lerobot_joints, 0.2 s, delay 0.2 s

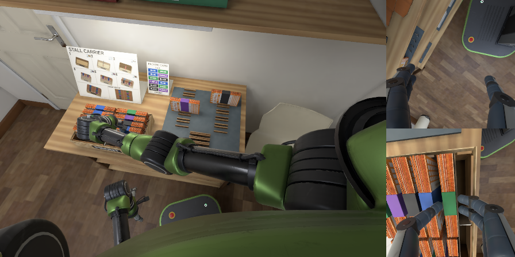R joints -51 49 31 -43 -75 -95, 548 243 127, 2 -4 -100, -91 41 -3, 28, tips 0 -24 145, 12 22 146, -12 22 146. L joints 6 -30 110 0 -110 0, 224 237 -14, 17 2 -99, -98 -10 -17, 126, tips 0 75 145, 12 -74 147, -12 -74 147. Torso joints 718. Base. Head -15 62. Camera 95 -14 904, 45 -12 -88, -26 -97 0
{"right_j1.pos": -51.5, "right_j2.pos": 49.5, "right_j3.pos": 30.7, "right_j4.pos": -42.7, "right_j5.pos": -74.6, "right_j6.pos": -95.1, "right_grip.pos": 22, "right_thumb_x.pos": 0.0, "right_thumb_y.pos": -23.5, "right_thumb_z.pos": 145.5, "right_index_x.pos": 11.5, "right_index_y.pos": 21.8, "right_index_z.pos": 146.0, "right_middle_x.pos": -11.5, "right_middle_y.pos": 21.7, "right_middle_z.pos": 145.9, "left_j1.pos": 5.8, "left_j2.pos": -30.2, "left_j3.pos": 110.0, "left_j4.pos": -0.1, "left_j5.pos": -109.8, "left_j6.pos": 0.0, "left_grip.pos": 100, "left_thumb_x.pos": 0.0, "left_thumb_y.pos": 75.2, "left_thumb_z.pos": 145.4, "left_index_x.pos": 11.5, "left_index_y.pos": -74.1, "left_index_z.pos": 146.5, "left_middle_x.pos": -11.5, "left_middle_y.pos": -74.1, "left_middle_z.pos": 146.5, "t1.pos": 717.6, "forward.pos": 0.0, "left.pos": 0.0, "turn_left.pos": 0.0, "pan.pos": -15.1, "tilt.pos": 62.2}

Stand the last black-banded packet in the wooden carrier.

{"right_j1.pos": -48.1, "right_j2.pos": 39.5, "right_j3.pos": 55.1, "right_j4.pos": -40.4, "right_j5.pos": -83.2, "right_j6.pos": -107.5, "right_grip.pos": 24, "right_thumb_x.pos": 0.0, "right_thumb_y.pos": -24.5, "right_thumb_z.pos": 146.0, "right_index_x.pos": 11.5, "right_index_y.pos": 23.1, "right_index_z.pos": 146.2, "right_middle_x.pos": -11.5, "right_middle_y.pos": 23.0, "right_middle_z.pos": 146.1, "left_j1.pos": 5.7, "left_j2.pos": -30.2, "left_j3.pos": 110.0, "left_j4.pos": -0.1, "left_j5.pos": -109.8, "left_j6.pos": 0.1, "left_grip.pos": 100, "left_thumb_x.pos": 0.0, "left_thumb_y.pos": 75.2, "left_thumb_z.pos": 145.4, "left_index_x.pos": 11.5, "left_index_y.pos": -74.1, "left_index_z.pos": 146.5, "left_middle_x.pos": -11.5, "left_middle_y.pos": -74.1, "left_middle_z.pos": 146.5, "t1.pos": 717.6, "forward.pos": -0.1, "left.pos": -0.1, "turn_left.pos": 0.0, "pan.pos": -15.1, "tilt.pos": 62.2}
